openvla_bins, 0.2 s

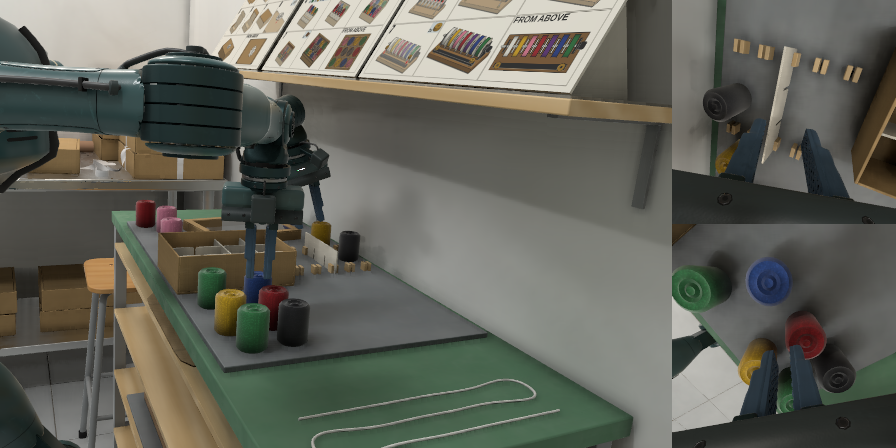R -110 64 901, -9 97 22, 99 5 14, 13. L -53 -11 1225, 20 91 37, -88 33 -34, 35. Base. Camera 369, 9 -97 -22

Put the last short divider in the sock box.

128 128 128 128 128 128 31 138 132 136 119 121 143 82 128 128 128
